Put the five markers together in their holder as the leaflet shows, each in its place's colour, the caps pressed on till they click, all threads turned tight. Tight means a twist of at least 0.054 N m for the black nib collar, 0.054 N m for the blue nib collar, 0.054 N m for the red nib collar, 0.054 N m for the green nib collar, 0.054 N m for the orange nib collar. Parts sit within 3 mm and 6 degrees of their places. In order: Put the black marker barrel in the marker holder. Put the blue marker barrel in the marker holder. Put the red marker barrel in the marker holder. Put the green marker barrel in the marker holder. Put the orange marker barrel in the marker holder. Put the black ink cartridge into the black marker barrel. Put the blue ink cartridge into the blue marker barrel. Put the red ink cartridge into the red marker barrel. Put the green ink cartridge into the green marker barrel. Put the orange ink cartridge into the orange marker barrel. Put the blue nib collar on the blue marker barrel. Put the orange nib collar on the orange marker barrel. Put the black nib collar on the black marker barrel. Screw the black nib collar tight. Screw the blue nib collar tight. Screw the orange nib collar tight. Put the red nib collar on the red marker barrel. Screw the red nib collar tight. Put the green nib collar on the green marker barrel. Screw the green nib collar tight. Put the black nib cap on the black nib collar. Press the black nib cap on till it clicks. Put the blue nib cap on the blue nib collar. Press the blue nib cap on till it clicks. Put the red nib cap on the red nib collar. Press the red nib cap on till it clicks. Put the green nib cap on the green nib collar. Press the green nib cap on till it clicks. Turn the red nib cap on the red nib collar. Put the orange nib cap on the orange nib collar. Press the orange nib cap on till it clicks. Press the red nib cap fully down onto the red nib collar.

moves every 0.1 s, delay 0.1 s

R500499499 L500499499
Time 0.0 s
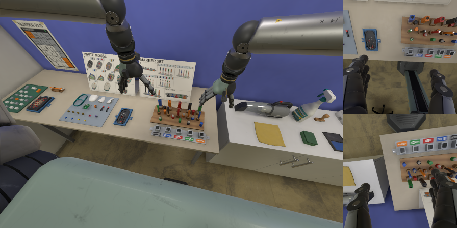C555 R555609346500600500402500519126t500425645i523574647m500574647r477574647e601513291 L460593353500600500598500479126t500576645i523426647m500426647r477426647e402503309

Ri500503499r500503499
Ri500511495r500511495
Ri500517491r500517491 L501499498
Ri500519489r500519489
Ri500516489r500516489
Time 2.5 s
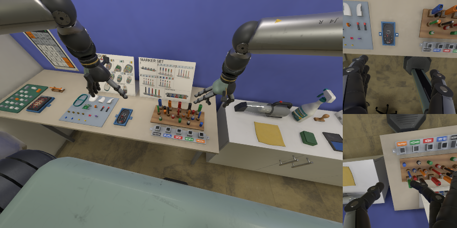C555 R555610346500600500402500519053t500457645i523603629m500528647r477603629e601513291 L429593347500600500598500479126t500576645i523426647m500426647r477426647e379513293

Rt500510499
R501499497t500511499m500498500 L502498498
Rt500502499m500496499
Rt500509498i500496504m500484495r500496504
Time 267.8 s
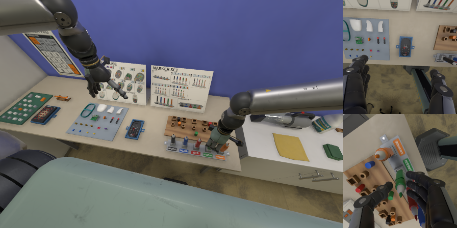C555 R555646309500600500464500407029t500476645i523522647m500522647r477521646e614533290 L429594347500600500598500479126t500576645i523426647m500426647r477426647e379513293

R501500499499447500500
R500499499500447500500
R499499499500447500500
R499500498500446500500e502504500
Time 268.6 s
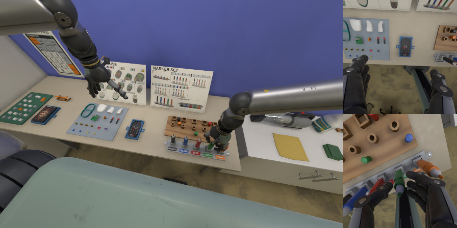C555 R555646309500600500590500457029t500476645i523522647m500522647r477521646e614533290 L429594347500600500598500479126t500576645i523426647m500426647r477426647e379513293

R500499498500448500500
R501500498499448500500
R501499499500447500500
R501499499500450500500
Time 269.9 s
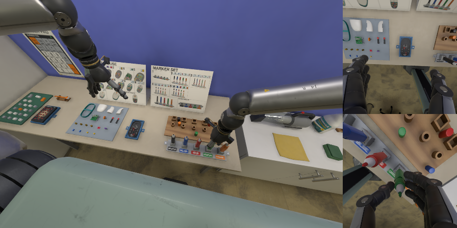C555 R555646309500600500575500566020t500480645i523516647m500518647r477517646e613531290 L429594347500600500598500479126t500576645i523426647m500426647r477426647e379513293

Rt500499500i500495500r500496501
Ri500495500r500495500
Ri500495500r500494500
Ri500494500m500500501r500494500
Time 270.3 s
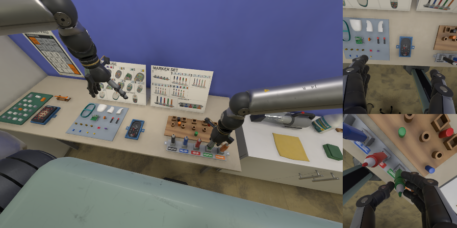C555 R555646309500600500575500566022t500480645i523511647m500519646r477512647e613531290 L429594347500600500598500479126t500576645i523426647m500426647r477426647e379513293

Ri500494500r500494500
Rt500502499i500499499r500499499
Rt500508498i500498499m500496499r500497499
Rt500513496i500496498m500494498r500495498
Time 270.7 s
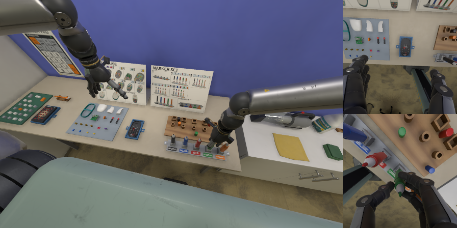C555 R555646309500600500575500566022t500480645i523506646m500519647r477507647e613531290 L429594347500600500598500479126t500576645i523426647m500426647r477426647e379513293

R501499498500503500500t500514495i500494497m500492497r500494497
R500499498500522500500t500511496m500491497
R500499499501542500500i500497499m500488496r500497499e502504500
R501499499501551500500
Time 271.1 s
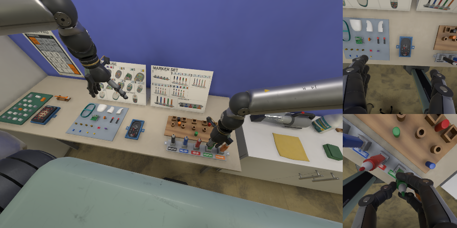C555 R555646309500600500588500548018t500486644i523500644m500521647r477501644e613532290 L429594347500600500598500479126t500576645i523426647m500426647r477426647e379513293

R501500499500553501500
R501500499500554501500m500487496
R501500499500553500500e501506500
R501500498500553500500
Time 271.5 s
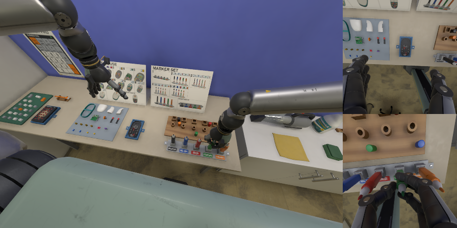C555 R555646309500600500596500471017t500486644i523500644m500521647r477500644e615535289 L429594347500600500598500479126t500576645i523426647m500426647r477426647e379513293

R501499498501553500500
R501500498501553500500
R501500499500553500500e501506500
R502499499500554500500
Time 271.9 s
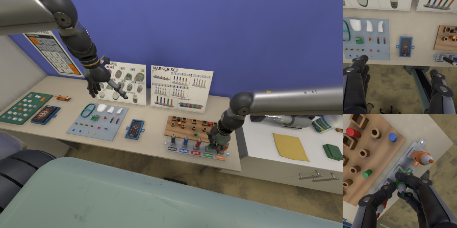C555 R555646309500600500546500411018t500486644i523500644m500521647r477500644e617538289 L429594347500600500598500479126t500576645i523426647m500426647r477426647e379513293

R501499499500553500500
R501500499500553500500
R501500499500553500500e501505500
R500500498501553500500
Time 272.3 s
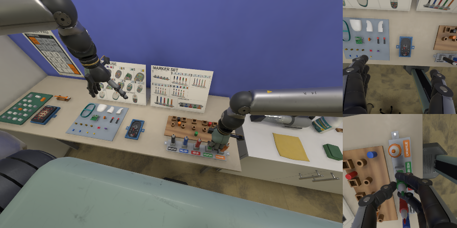C555 R555646309500600500468500405018t500486644i523500644m500521647r477500644e618541288 L429594347500600500598500479126t500576645i523426647m500426647r477426647e379513293

R500500498501552500500
R500499498500553500500
R501499498500553500500e501506499
R501500499501553500500
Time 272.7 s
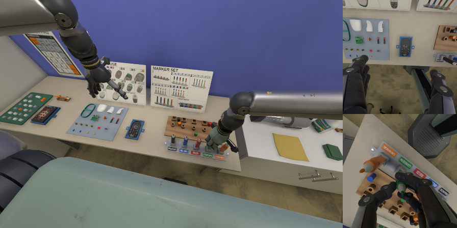C555 R555647309500600500407500464018t500485644i523500644m500521647r477500644e619545287 L429594347500600500598500479126t500576645i523426647m500426647r477426647e379513293

R501499499501554500500
R500499498500554500500e497498502
R500500498500553500500e497491503
R500500499500553500500
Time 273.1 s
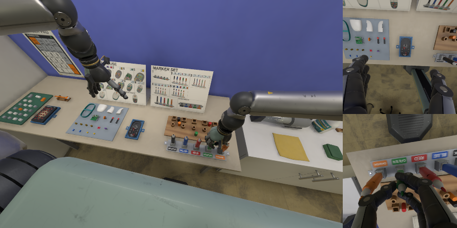C555 R555647309500600500409500542018t500486644i523500644m500521647r477500644e619544288 L429594347500600500598500479126t500576645i523426647m500426647r477426647e379513294

R501500499500553500500e500502500
R501500499500554500500
R501499499501549500500t500506498m500490497
R501499498500531500500t500502499m500496499
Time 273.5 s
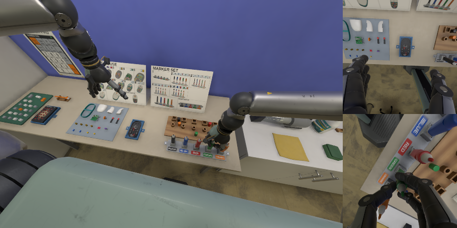C555 R555647309500600500464500593018t500485644i523500644m500521647r477500644e620546287 L429594347500600500598500479126t500576645i523426647m500426647r477426647e379513293

Rt500499500m500501500
R500499499i500501500r500501500
Rt500499500i500502500m500501500r500502500
Rm500501500
Rt500497500i500504500m500503500r500504500
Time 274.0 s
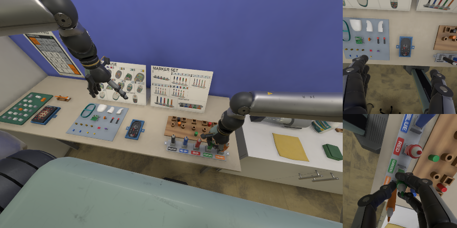C555 R555647309499600500474500596022t500484644i523501644m500523647r477501644e620547287 L429594347500600500598500479126t500576645i523426647m500426647r477426647e379513294

Rt500493500i500510501m500505499r500510501
Rt500492500i500516502m500505499r500516502
Ri500517502m500503499r500516502
Rt500497501m500499500
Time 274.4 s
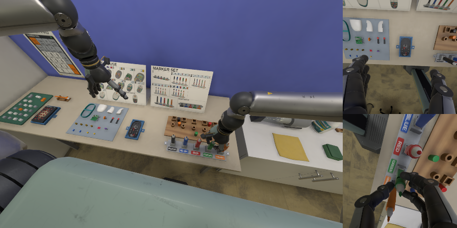C555 R555647309499600500474500596032t500477644i523512645m500527647r477513645e620547287 L429594347500600500598500479126t500576645i523426647m500426647r477426647e379513294

Rt500500501i500507501r500506501
Rm500497500
Rt500501500m500497500
Rm500497500r500501500
Rm500497500
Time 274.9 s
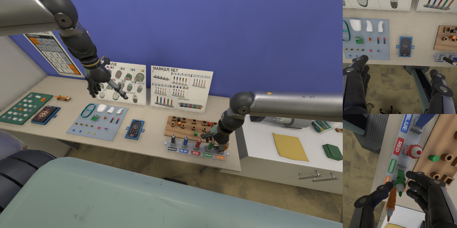C555 R555647309500600500474500596030t500476645i523522646m500524646r477521647e620547287 L429594347500600500598500479126t500576645i523426647m500426647r477426647e379513294

hold
R500500499500497500500
R500500499500478499500
R501500499500458499500e497495503
R501499499500449500500
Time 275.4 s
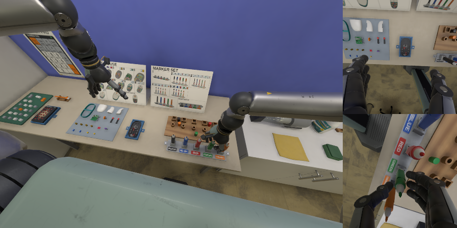C555 R555647309500600500461500592028t500477645i523522646m500522646r477522646e619547288 L429594347500600500598500479126t500576645i523426647m500426647r477426647e379513294

R500499499500447500500e497492502
R500499499500446500500
R501499499500447500500
R501500499499447500500e497494502
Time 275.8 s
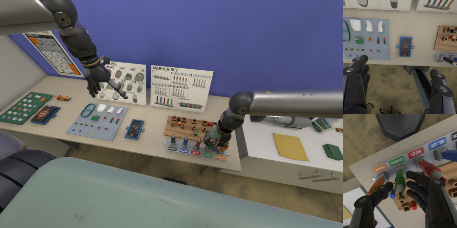C555 R555646309501600500404500529028t500477645i523522646m500522646r477522646e618543288 L429594347500600500598500479126t500576645i523426647m500426647r477426647e379513293

R501500499499447500500
R500499500500446500500
R500499499500446500500e496493502
R500499499499447500500
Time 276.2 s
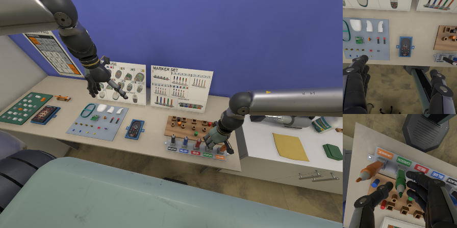C555 R555647309500600500408500461028t500477645i523522646m500522646r477522646e617541289 L429594347500600500598500479126t500576645i523426647m500426647r477426647e379513293

R500499499499447500500
R500500499500447500500e497493502
R501500499500447500500
R501499499500446500500
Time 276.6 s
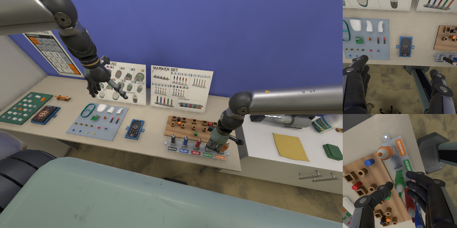C555 R555647309500600500463500407028t500477645i523522646m500522646r477522646e616538289 L429594347500600500598500479126t500576645i523426647m500426647r477426647e379513293

R500499498500447500500e497492501
R500499499500447500500
R500499499499446500500
R501500499499446500500e495492502
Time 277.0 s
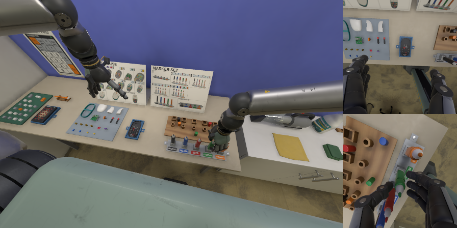C555 R555647309500600501540500408028t500477645i523522646m500522646r477522646e615534290 L429594347500600500598500479126t500576645i523426647m500426647r477426647e379513293

R501500499500447500500
R500499499500446500500e501503500
R500499498500446500500
R501500498499446500500
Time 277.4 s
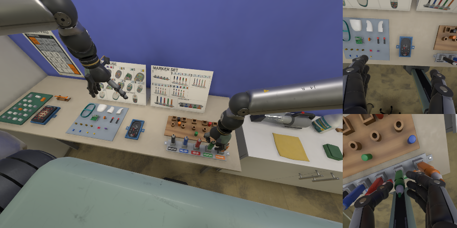C555 R555646309500600500594500465028t500477645i523522646m500522646r477522646e614533290 L429594347500600500598500479126t500576645i523426647m500426647r477426647e379513293

R501499499500446500500
R501499499500447500500e502505499
R500499498500450500500
R501500498499469500500
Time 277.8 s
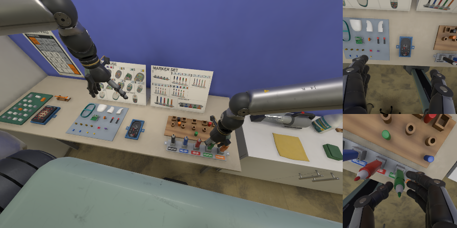C555 R555646309500600500586500551028t500477645i523522646m500522646r477522646e614533290 L429594347500600500598500479126t500576645i523426647m500426647r477426647e379513293

R501500499500489500500
hold
R500499499t500502500i500499500m500499500r500499500
Rt500506500i500495500m500495500r500495500
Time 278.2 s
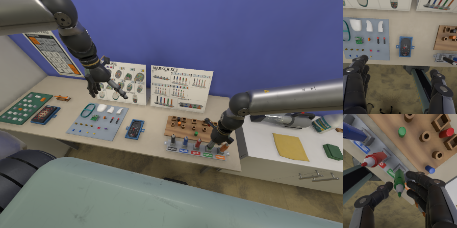C555 R555647309500600500575500566027t500477645i523522646m500522646r477522646e614533290 L429594347500600500598500479126t500576645i523426647m500426647r477426647e379513293

hold
Rt500505500i500495500m500495500r500495500
Rt500501500i500495500m500499500r500495500
Ri500495500r500495500
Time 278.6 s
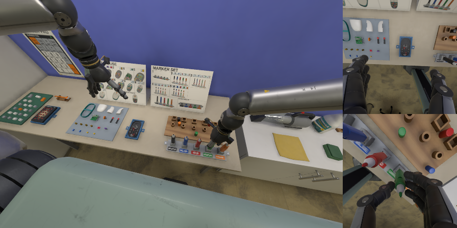C555 R555646309500600500575500566020t500481645i523516646m500519647r477516647e614533290 L429594347500600500598500479126t500576645i523426647m500426647r477426647e379513293

Ri500495500r500495500
Ri500495500r500495500
Ri500495500r500495500
Ri500495500r500495500
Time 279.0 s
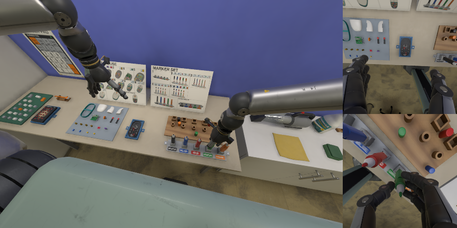C555 R555646309500600500575500566021t500481645i523511647m500519647r477511647e614533290 L429594347500600500598500479126t500576645i523426647m500426647r477426647e379513293

Ri500495500r500495500
Rt500502499i500500499r500499500
Rt500508497i500498499m500495499r500498499
Rt500514494i500496497m500492497r500495497
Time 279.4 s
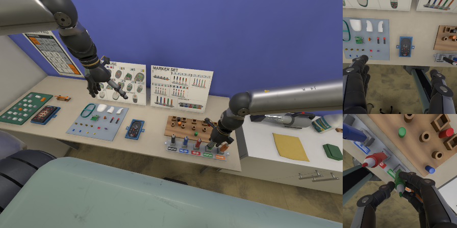C555 R555646309500600500575500566020t500481645i523507646m500519647r477507647e614533290 L429594347500600500598500479126t500576645i523426647m500426647r477426647e379513293

Rt500517493i500493497m500489496r500493496
Rr500495497
Rt500512495m500486496
Rr500499500
